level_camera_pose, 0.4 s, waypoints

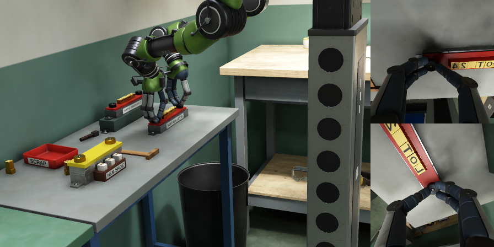R -49 465 1751, 0 100 0, -66 1 75, 8, tips 0 -12 141, 12 14 145, -12 14 145. L -123 468 1595, 0 100 0, 56 0 83, 14, tips 0 15 144, 12 -16 147, -12 -16 147. Base. Camera 519, -2 30 95, 100 6 0
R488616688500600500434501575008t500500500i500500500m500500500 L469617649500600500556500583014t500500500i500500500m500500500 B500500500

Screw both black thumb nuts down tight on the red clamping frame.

R488618688501600500498500600000t500519491i500482492m500483492 L469617648500600500596500528000t500475488i500523490m500523490
